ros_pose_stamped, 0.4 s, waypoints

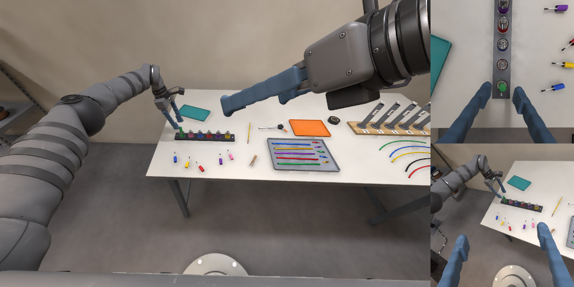R 351 -74 467, 56 46 -69, 51 -85 -16, 124. L 710 204 102, -4 -27 -96, -99 15 0, 40. Camera 99 2 625, 67 1 -74, 2 -100 0
right_pose: {position: {x: 0.3515, y: -0.0737, z: 0.4667}, orientation: {x: -0.893, y: -0.214, z: -0.355, w: 0.175}}
right_gripper: {position: 0.1240}
left_pose: {position: {x: 0.7096, y: 0.2045, z: 0.1022}, orientation: {x: 0.644, y: -0.753, z: 0.090, w: 0.105}}
left_gripper: {position: 0.0403}

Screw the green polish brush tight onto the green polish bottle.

right_pose: {position: {x: 0.3515, y: -0.0737, z: 0.4667}, orientation: {x: -0.893, y: -0.214, z: -0.355, w: 0.174}}
left_pose: {position: {x: 0.7161, y: 0.2454, z: 0.1446}, orientation: {x: 0.644, y: -0.752, z: 0.090, w: 0.107}}
